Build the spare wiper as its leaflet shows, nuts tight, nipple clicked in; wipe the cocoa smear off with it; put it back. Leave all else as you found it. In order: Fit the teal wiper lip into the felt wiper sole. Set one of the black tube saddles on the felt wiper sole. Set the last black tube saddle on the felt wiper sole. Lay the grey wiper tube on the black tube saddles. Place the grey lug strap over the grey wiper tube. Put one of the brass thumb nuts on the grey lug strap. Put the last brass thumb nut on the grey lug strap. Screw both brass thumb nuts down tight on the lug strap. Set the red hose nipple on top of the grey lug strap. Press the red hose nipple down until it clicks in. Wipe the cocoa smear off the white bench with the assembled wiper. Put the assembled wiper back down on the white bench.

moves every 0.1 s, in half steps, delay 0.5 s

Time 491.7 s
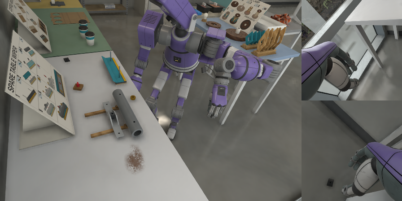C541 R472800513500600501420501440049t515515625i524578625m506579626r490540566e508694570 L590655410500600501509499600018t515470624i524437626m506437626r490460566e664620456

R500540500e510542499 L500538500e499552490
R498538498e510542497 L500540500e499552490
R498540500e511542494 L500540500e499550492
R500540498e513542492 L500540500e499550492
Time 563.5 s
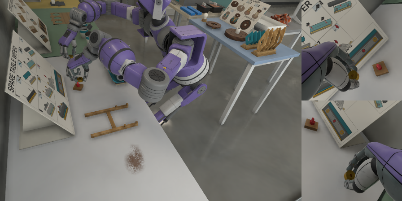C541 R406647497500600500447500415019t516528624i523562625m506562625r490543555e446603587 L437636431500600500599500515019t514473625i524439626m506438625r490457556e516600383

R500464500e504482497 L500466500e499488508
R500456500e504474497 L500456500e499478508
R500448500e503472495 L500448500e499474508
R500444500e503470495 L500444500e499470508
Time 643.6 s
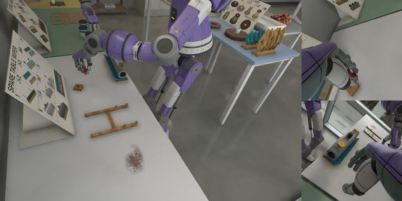C541 R433629536501600500552500414041t516519624i524575625m506574625r490540566e469556599 L441639459501600499593499463008t515466624i524444626m506443625r490458556e531588419

L559474574500452498500
L542490557500466498500
L523502533500482498500
L510504515498492498500
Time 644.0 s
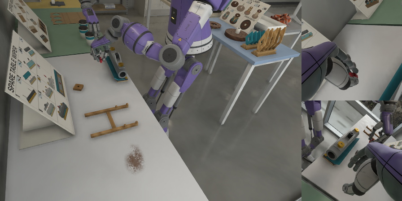C541 R433629536501600500552500414041t516519624i524575625m506574625r490540566e469556599 L457631479500600500600500506008t515466624i524444626m506443625r490457555e537600433

hold
hold
L503504508502500502500
L506510515505500503500e508502499
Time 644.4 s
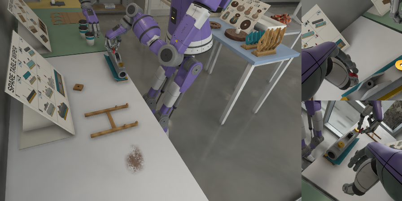C541 R433629536500600500552500414041t516519624i524575625m506574625r490540566e469556599 L468627493500600500593500536008t515466624i524444626m506443625r490457555e538605448

L509512519503500506500
L508510517503500506500
L506508511
hold
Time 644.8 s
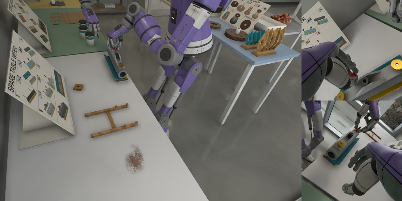C541 R433629536500600500552500414041t516519624i524575625m506574625r490540566e469556599 L469627494500600500592500539008t515466624i524444626m506443625r490457555e538605449

hold
hold
hold
L500504500
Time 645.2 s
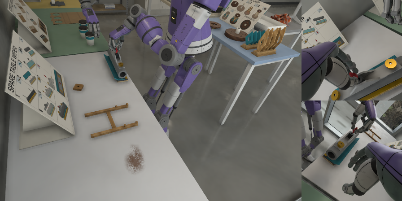C541 R433629536501600500552500414041t516519624i524575625m506574625r490540566e469556599 L470630497497600502592502539008t515466624i524444626m506443625r490457555e540606449

L500508498
L500510500
L500508500
L500508500t502489497i498507497
L500508500
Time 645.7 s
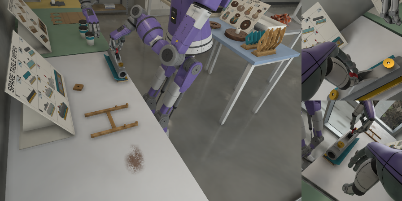C541 R433629536500600500552500414041t516519624i524575625m506574625r490540566e469555599 L470630498497600502592502539008t515466624i524444626m506443625r490457555e540606449

hold
hold
Lt501491497i499505498m500504498
Lt500497499i500502499m500501499
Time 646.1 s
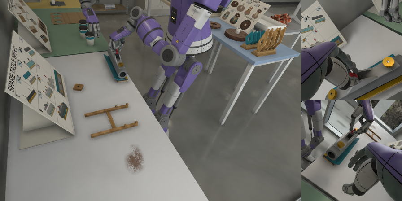C541 R433629536500600500552500414041t516519624i524575625m506574625r490540566e469555599 L470632497497600502592502539008t515466624i524445626m506443625r490457555e541606449

Lt500501500i500499500m500499500
Lt500501500m500499500
Lt500502500i499498500m500498500
Lt500502500i500498500m500498500
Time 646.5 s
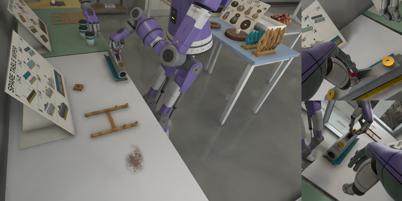C541 R433629536500600500552500414041t516519624i524575625m506574625r490540566e469555599 L470632497497600502592502539008t515466624i524445625m506443625r490457555e541606449

L498496500498500498500t500504500i500496500m500496500
L498492500497500496500t500502500
L498492500497500494500i500495500r500501503
L500494500t500499500i500497500m500499500r500501505
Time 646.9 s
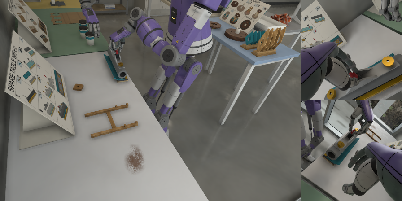C541 R433629536501600500552500414041t516519624i524575625m506574625r490540566e469555599 L470633497497600502592502539012t515468624i524443626m506441625r490457555e541606449

L500496500498500498500r500501505
Lr500501506
Lr500501505
Lr500501504
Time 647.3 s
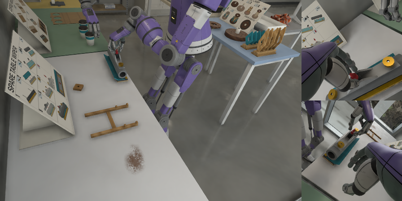C541 R433629536500600500552500414041t516519624i524575625m506574625r490540566e469555599 L470631497499600501592500539019t515471624i524438626m506437625r490458556e539606450

Lt500497500i500503500m501502500
Lt500495500i500506500m501504500
Lm500504500
Lt500496500i500506500m500505500
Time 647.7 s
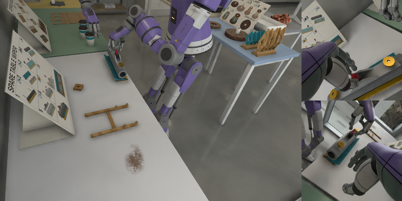C541 R433629536500600500552500414041t516519624i524575625m506574625r490540566e469555599 L470631497500600500592500539019t515470624i524436626m506437625r490459564e539606451

Lt500496500i500506500m500505500
Lt500501500i500506500m500505500
L500500500t500496499i499503499m500502499
Lt501491497i499503498m500502498r500500499
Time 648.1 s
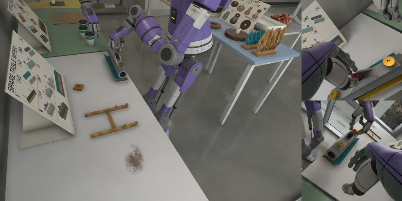C541 R433629536500600500552500414041t516519624i524575625m506574625r490540566e469555599 L470631497500600500592500539011t515466624i524441626m506440625r490460566e539606451

Lt501489497i499503498m500503498r500500498
Lr500500497
Li499504499m499505498
Lt501492498i499505499m499506498r500499498
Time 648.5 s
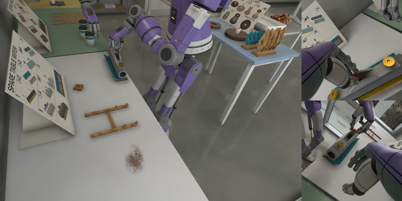C541 R433629536500600500552500414041t516519624i524575625m506574625r490540566e469555599 L470631497500600500592500539006t515466625i524446626m507444626r490460566e539606451

Lt501491497r500499498
Lt501489497i498505498m500506497r500499497
L500506500t501488496i498506498m500507497
L500510500t501487495m500508496
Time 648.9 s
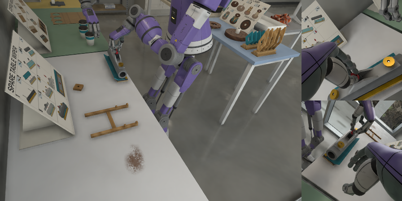C541 R433629536500600500552500414041t516519624i524575625m506574625r490540566e469555599 L470631497500600500592500539003t515463624i524447625m507443625r490460563e539606451

L500512500t501486495i499506497
L500516500t502484495i499506497m499509496r500500499
L500518502t502483494i498506497r500499499
L502520500
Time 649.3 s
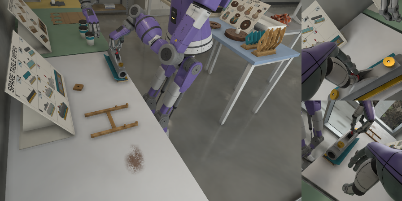C541 R433629536500600500552500414041t516519624i524575625m506574625r490540566e469555599 L470631497500600500592500539002t515462624i523448625m506444625r490459560e539606451

L502522500t503481493i498507497m500510495r500499499
L502524500
L502524500t503479492i498508497m500511495r500500498
L500526500t503478491i498509497
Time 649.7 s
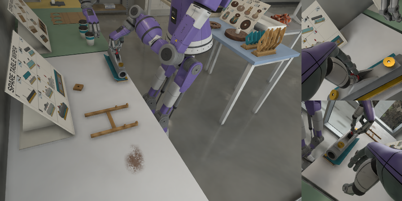C541 R433629536500600501552500414041t516519624i524575625m506574625r490540566e469555599 L470631497499600500592501539001t514462624i523449624m506444625r490458559e539606451

L500528500
L502530500
R498502500 L498502500500500500500
L500500500500500498500
hold
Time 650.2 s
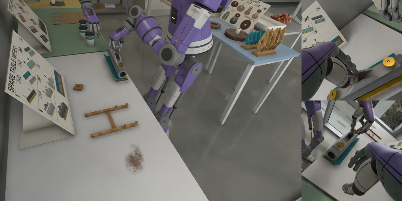C541 R433629536500600501552500414041t516519624i524575625m506574625r490540566e469556598 L470631497499600500592501539000t514462624i523450625m506444625r490457557e539606451

L498504500
hold
hold
R498502500 L500504500500502498500
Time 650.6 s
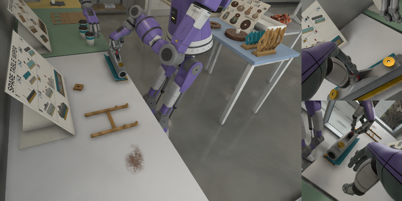C541 R433629536501600501552500414041t516519624i524575625m506574625r490540566e469556599 L470631497499600500592501539000t514462624i524450625m507443626r490457556e539606451

L500502500
L500500500
L500498500i497508496m499513494r499499499
L500496500t503483493i497507496m499511494
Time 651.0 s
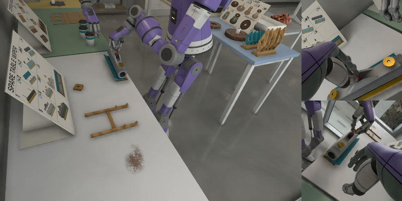C541 R433629536500600500552500414041t516519624i524575625m506574625r490540566e469555599 L470631497499600500592501539000t514462624i524450625m507443626r490457556e539606451

Lt502486495i497506497m499510495
Lt502484494
Lt503481493i497508497m499511494
Lt503479492i497509496m499513494
Lt503480492i498509496m500512494
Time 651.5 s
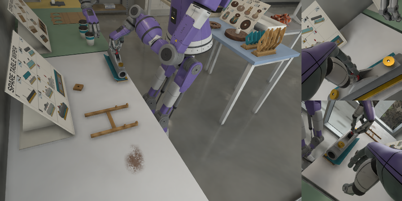C541 R433629536500600500552500414041t516519624i524575625m506574625r490540566e469556599 L470631497500600500592500538000t514461624i524449625m507443626r489457556e539606451

Lt503490496i499502498m500506496r501501503
L500498500502498498500t502508500i501488500m501492498r501501505
Lt501520501i501480501m500484499r500502508
L500498500500500500500t500523501i502479501m501483500
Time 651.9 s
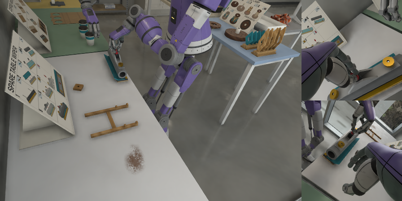C541 R433629536500600500552500414041t516519624i524575625m506574625r490540566e469556599 L470631497500600500592500538000t514460624i523448625m505442626r489457555e539606451

Lt500516500i500487500r500501505
L500502500t500506500m500497500r500501503
Lt500501500i499499500
Lt500499500
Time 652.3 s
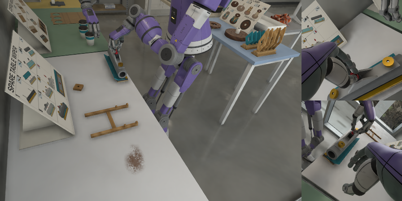C541 R433629536500600500552500414041t516519624i524575625m506574625r490540566e469556599 L470630497500600500592499539026t515473624i524433626m506431625r490459562e539606451

hold
hold
hold
L500502500
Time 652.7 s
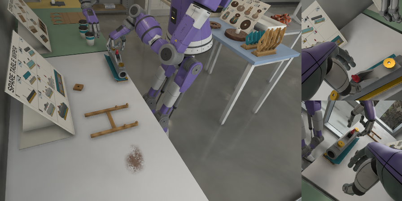C541 R433629536500600500552500414041t516519624i524575625m506574625r490540566e469556599 L470630497500600500592500539043t515482624i524425626m506425625r490460566e539606451

L500516500
L500530498500502500500
L500534498
L500532498
L500520500
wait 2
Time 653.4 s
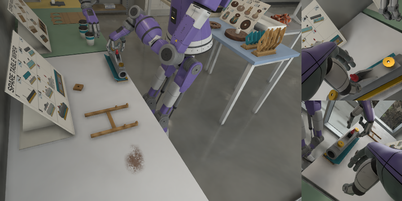C541 R433629536500600500552500414041t516519624i524575625m506574625r490540566e469556599 L470633497500600500592500538043t515482624i524425626m506425625r490460566e540606451

hold
Lt500495500i500506500m500505500
hold
Li500506500m500505500
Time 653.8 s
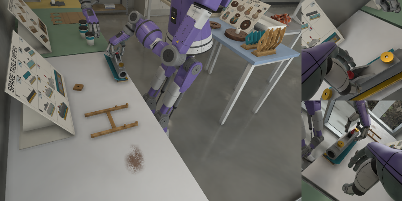C541 R433629536500600500552500414041t516519624i524575625m506574625r490540566e469556599 L470638497500600500593500538043t515482624i524425626m506425625r490460566e541607450

Lt500501500i500506500m500505500
Li500506500m500505500
Li500506500m500505500
Li500501499m500505500
L502500500t500495500i499504499m500502499
Lt501482496i498510497m500507497r500500498
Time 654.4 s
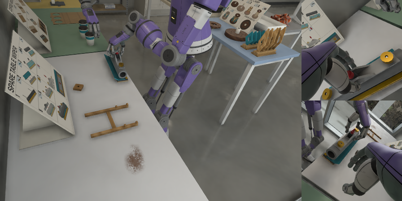C541 R433629536500600500552500414041t516519624i524575625m506574625r490540566e469556599 L470638497500600500593500538033t515479624i524432626m506430625r490460566e541607450

Lt502472492i498515495m499512494r500500497
Lt503469490i498517494m499514493
Li497519494m499516493r500500497
Li497518494r500500497
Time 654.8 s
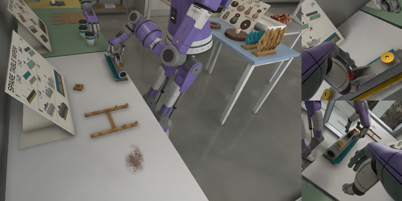C541 R433629536501600500552500414041t516519624i524575625m506574625r490540566e469556599 L470638497500600500593500538030t515480624i524435626m506435626r490460566e541607450

L500500500m500515494
Lt503469490r500499497
L502488498
L502464498
L501448482r500499497e488492486
